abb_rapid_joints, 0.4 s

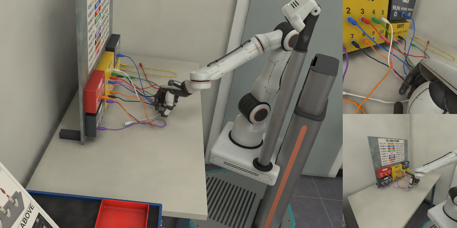R joints -45 -17 138 -67 58 111, 450 211 19, 25 27 -93, 73 -68 0, 8, tips 24 46 154, 25 88 157, 9 61 105, -14 57 94, -30 55 85. Torso joints 310. Base. Camera -102 1474 918, 30 -78 -55, -90 -42 11
MoveAbsJ [-45.2,-17.4,138.0,-66.5,57.7,111.3], vmax, fine, tool0;
g_MoveTo 7.8;
Set_thumb [24.3,45.5,154.3];
Set_index [24.8,88.0,157.1];
Set_middle [8.9,61.3,105.1];
Set_ring [-13.8,56.7,93.8];
Set_little [-30.0,55.4,84.5];
Set_torso [310.2];
Set_base [0.0,0.0,0.0];

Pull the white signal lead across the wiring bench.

MoveAbsJ [-45.4,-16.3,138.8,-67.6,56.5,114.6], vmax, fine, tool0;
g_MoveTo 8.0;
Set_thumb [24.5,45.6,154.2];
Set_index [25.0,88.2,156.7];
Set_middle [8.8,61.6,105.6];
Set_ring [-14.8,57.7,93.8];
Set_little [-29.7,55.4,84.5];
